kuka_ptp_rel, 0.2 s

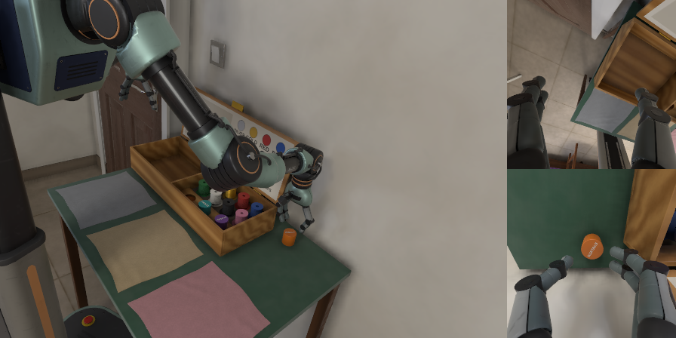R joints 5 39 70 40 -76 -82, 426 -532 85, 4 -1 -100, 36 93 1, 53, tips 0 -36 145, 12 35 146, -12 34 147. L joints 30 -7 84 -7 -114 91, 559 188 258, 0 0 -100, 0 -100 0, 126, tips 0 75 145, 12 -74 147, -12 -74 147. Torso joints 880. Base. Camera -405 -691 736, 81 31 -50, 42 -90 13

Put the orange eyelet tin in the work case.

R: PTP_REL {A1 2.34, A2 -2.67, A3 -6.27, A4 -2.16, A5 3.32, A6 -3.04}
R: GRIP(53.8)
L: PTP_REL {A1 0.03, A2 -0.03, A3 -0.06, A4 -0.03, A5 0.03, A6 0.01}
